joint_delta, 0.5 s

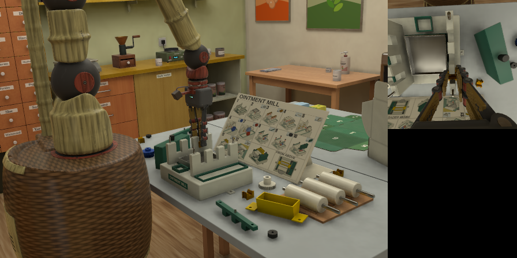R joints -8 0 41 112 0 27 2, 430 55 821, -1 0 -100, -9 100 0, 19. Torso joints 150. Base. Camera -219 -1152 1254, 44 85 -28, 88 -47 -6

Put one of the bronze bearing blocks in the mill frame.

R500501500499502499498514 B500500500
